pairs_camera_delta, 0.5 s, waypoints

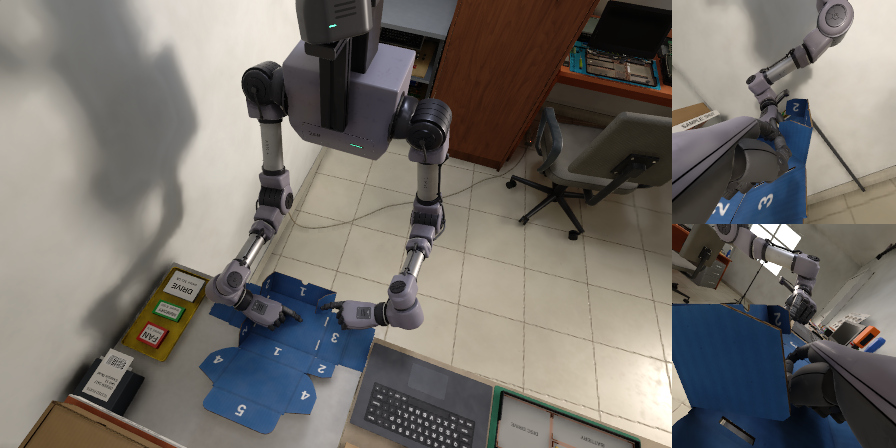R -172 297 1128, 26 60 76, 91 11 -40, 0, tips 33 78 94, 27 111 121, 5 40 64, -11 37 59, -27 36 54. L 17 281 1095, -44 45 78, 90 31 32, 0, tips 32 -78 95, 26 -110 122, 5 -40 64, -11 -37 59, -27 -36 55. Base. Camera 1921, 1 -54 -84

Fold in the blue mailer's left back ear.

R: position x=-1 y=+1 z=+8 rotation rx=+0.6 ry=-1.3 rz=+0.9 thumb thumb_x=+0 thumb_y=+0 thumb_z=+1 index index_x=-2 index_y=-17 index_z=+5 middle middle_x=+0 middle_y=+0 middle_z=+0 ring ring_x=+0 ring_y=+0 ring_z=+0 little little_x=+0 little_y=+0 little_z=+0 | L: position x=+49 y=+42 z=-30 rotation rx=+0.2 ry=-8.1 rz=-11.7 thumb thumb_x=+0 thumb_y=+0 thumb_z=+0 index index_x=+0 index_y=+0 index_z=+0 middle middle_x=+0 middle_y=+0 middle_z=+0 ring ring_x=+0 ring_y=+0 ring_z=+0 little little_x=+0 little_y=+0 little_z=+1 | base forward=+0 left=+0 turn_left=+0.0
